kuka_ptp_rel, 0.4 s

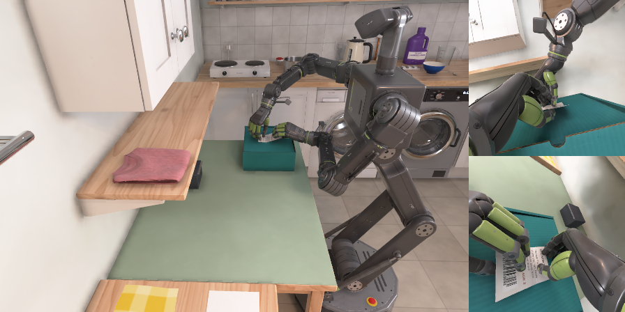R joints 87 65 -103 112 86 -39 -5, 451 -212 933, 0 0 -100, 62 78 0, 20, tips 17 29 125, 21 64 125, 4 64 125, -13 66 122, -28 67 109. L joints 29 -4 -92 95 -63 -78 107, 372 -210 949, 72 -48 -49, -61 -11 -78, 20, tips 14 -27 123, 21 -63 125, 4 -62 125, -12 -63 121, -28 -65 109. Torso joints 459. Base. Camera 498 1142 1625, 5 -86 -51, -100 -5 -3

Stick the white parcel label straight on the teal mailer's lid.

R: PTP_REL {A1 0.14, A2 -0.13, A3 -0.01, A4 -0.02, A5 -0.11, A6 -0.36, A7 0.17}
R: GRIP(20.7)
R: SET_thumb({thumb_x -0.8, thumb_y -0.5, thumb_z -0.9})
L: PTP_REL {A1 -1.20, A2 0.24, A3 -0.74, A4 1.81, A5 -1.03, A6 -1.18, A7 -1.26}
L: GRIP(18.2)
L: SET_thumb({thumb_x 0.9, thumb_y -2.1, thumb_z 1.2})
